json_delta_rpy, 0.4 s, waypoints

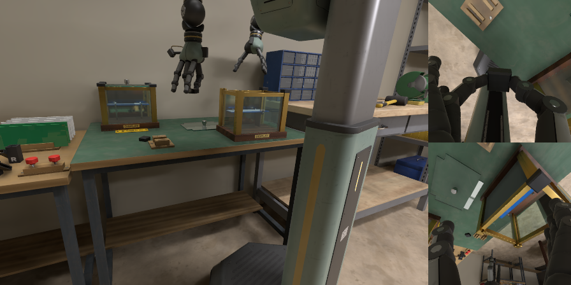R 416 -223 1074, -10 28 -95, -93 -38 -1, 126, tips 0 -75 145, 23 74 147, 0 74 147, -23 74 147. L 320 180 990, 0 0 -100, 42 -91 0, 25, tips 0 21 144, 23 -83 143, 0 -21 146, -23 -82 144. Base. Camera -314 620 1027, 72 -62 -29, -65 -76 3

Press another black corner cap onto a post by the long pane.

{"right": {"position": {"x": 0.0, "y": -0.9, "z": -0.3}, "rotation": {"roll": 0.1, "pitch": 0.0, "yaw": 0.0}, "thumb": {"thumb_x": 0.0, "thumb_y": 0.1, "thumb_z": 0.1}, "index": {"index_x": 0.0, "index_y": 0.3, "index_z": 0.1}, "middle": {"middle_x": 0.0, "middle_y": -0.6, "middle_z": 0.4}, "ring": {"ring_x": 0.0, "ring_y": 0.3, "ring_z": 0.1}}, "left": {"position": {"x": -26.8, "y": -92.2, "z": 15.5}, "rotation": {"roll": -0.3, "pitch": 0.0, "yaw": -21.6}, "grip": 0.08, "thumb": {"thumb_x": 0.0, "thumb_y": -32.9, "thumb_z": -17.2}, "index": {"index_x": 0.0, "index_y": 3.9, "index_z": 1.9}, "middle": {"middle_x": 0.0, "middle_y": 48.0, "middle_z": -32.0}, "ring": {"ring_x": 0.0, "ring_y": 2.1, "ring_z": 0.0}}, "base": {"forward": 0.0, "left": 0.1, "turn_left": 0.0}}
